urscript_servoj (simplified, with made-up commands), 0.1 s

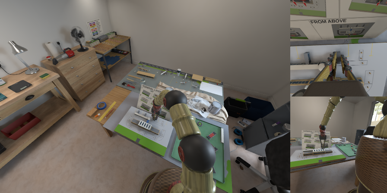R joints -14 41 36 68 0 34 33, 655 162 62, 0 0 -100, -33 -94 0, 13. Torso joints 265. Base. Camera 59 204 1048, 67 8 -74, 12 -99 0
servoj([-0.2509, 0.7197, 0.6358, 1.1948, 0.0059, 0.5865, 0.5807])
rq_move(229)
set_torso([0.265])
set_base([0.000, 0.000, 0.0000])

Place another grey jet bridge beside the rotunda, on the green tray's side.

servoj([-0.2519, 0.7268, 0.6369, 1.1906, 0.0060, 0.5815, 0.5816])
rq_move(241)
set_base([0.000, 0.000, 0.0001])
